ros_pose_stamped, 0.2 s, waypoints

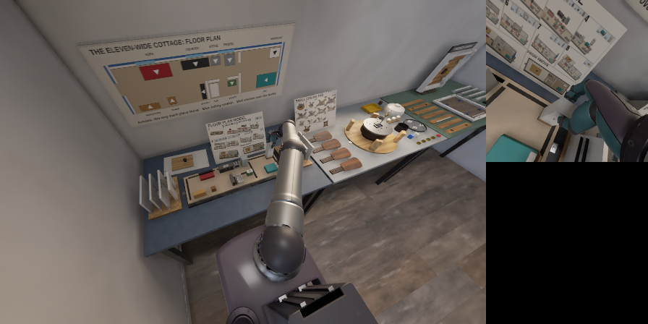R 698 -350 120, -13 11 -99, 99 3 -13, 28, tips 16 25 124, 24 68 125, 6 68 125, -10 42 56, -22 42 51. Base. Camera 15 124 944, 58 -22 -78, -36 -93 0
pose: {position: {x: 0.6980, y: -0.3497, z: 0.1198}, orientation: {x: -0.696, y: -0.713, z: 0.009, w: 0.085}}
gripper: {position: 0.0278}
thumb: {thumb_x: 0.0156, thumb_y: 0.0254, thumb_z: 0.1240}
index: {index_x: 0.0235, index_y: 0.0681, index_z: 0.1251}
middle: {middle_x: 0.0063, middle_y: 0.0682, middle_z: 0.1250}
ring: {ring_x: -0.0101, ring_y: 0.0422, ring_z: 0.0563}
little: {little_x: -0.0218, little_y: 0.0416, little_z: 0.0514}
base: {forward: 0.0000, left: 0.0000, turn_left: 0.000}

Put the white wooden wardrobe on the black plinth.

pose: {position: {x: 0.6862, y: -0.3417, z: 0.1136}, orientation: {x: -0.698, y: -0.715, z: 0.000, w: 0.025}}
gripper: {position: 0.0128}
thumb: {thumb_x: 0.0185, thumb_y: 0.0578, thumb_z: 0.1113}
index: {index_x: 0.0215, index_y: 0.0503, index_z: 0.1192}
middle: {middle_x: 0.0051, middle_y: 0.0505, middle_z: 0.1180}
ring: {ring_x: -0.0106, ring_y: 0.0417, ring_z: 0.0567}
little: {little_x: -0.0213, little_y: 0.0411, little_z: 0.0518}
base: {forward: -0.0001, left: 0.0000, turn_left: 0.000}
